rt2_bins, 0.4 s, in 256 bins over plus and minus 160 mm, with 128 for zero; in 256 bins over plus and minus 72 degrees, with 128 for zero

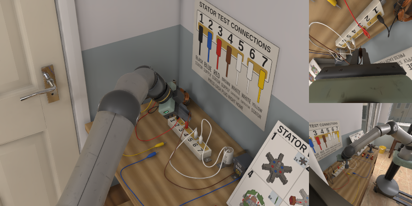R 498 -594 937, -18 -61 -78, 81 -54 24, 10. Camera -467 28 1859, 71 -37 -60, -47 -88 -2

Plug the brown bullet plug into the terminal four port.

0 132 119 101 142 143 151 254
